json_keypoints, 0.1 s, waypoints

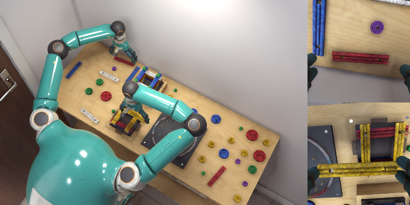R 366 -52 133, 1 0 -100, -1 100 0, 115, tips 0 -68 146, 12 64 147, -12 63 146. L 646 223 65, 3 1 -100, -15 99 1, 126, tips 0 72 146, 12 -71 147, -12 -71 146. Base. Camera -192 -554 1612, 39 27 -88, 54 -84 -2
{"right": {"points": [365.0, -52.1, 252.8, 366.7, -119.6, 132.9, 366.0, 15.1, 132.7], "thumb": [0.0, -68.3, 145.7], "index": [11.5, 63.6, 146.9], "middle": [-11.5, 63.4, 146.3]}, "left": {"points": [642.2, 221.3, 185.1, 634.5, 294.5, 65.6, 656.7, 150.7, 64.7], "thumb": [0.0, 71.8, 145.5], "index": [11.5, -70.6, 146.9], "middle": [-11.5, -71.1, 146.3]}, "base": [0.0, 0.0, 0.000]}

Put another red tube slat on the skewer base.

{"right": {"points": [334.1, -5.9, 245.1, 335.3, -65.6, 124.8, 334.0, 55.2, 125.5], "thumb": [0.0, -58.0, 148.0], "index": [11.5, 57.3, 148.0], "middle": [-11.5, 55.2, 147.6]}, "left": {"points": [642.5, 221.8, 185.5, 634.9, 294.5, 66.0, 656.7, 151.6, 65.1], "thumb": [0.0, 71.3, 145.6], "index": [11.5, -69.9, 147.1], "middle": [-11.5, -71.0, 146.3]}, "base": [0.0, 0.3, 0.000]}
